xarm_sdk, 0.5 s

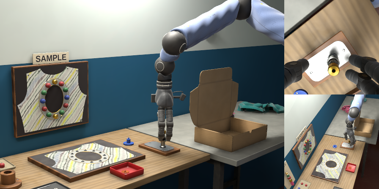R 730 36 74, 0 -1 -100, -58 81 0, 71, tips 0 -54 177, 15 41 178, -15 38 178. Camera 10 1419 526, 50 -84 -19, -86 -51 2
arm.set_servo_cartesian([729.7, 36.0, 73.7, -179.8, -0.2, -144.4])
arm.set_gripper_position(395)
arm.move_thumb(0.0, -53.9, 176.6)
arm.move_index(15.2, 41.1, 178.2)
arm.move_middle(-15.2, 37.6, 177.7)

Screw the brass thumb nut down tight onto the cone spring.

arm.set_servo_cartesian([729.6, 38.1, 76.1, -180.0, -0.3, -87.2])
arm.set_gripper_position(174)
arm.move_thumb(0.0, -31.4, 176.7)
arm.move_index(15.2, 22.0, 178.2)
arm.move_middle(-15.2, 20.3, 177.7)
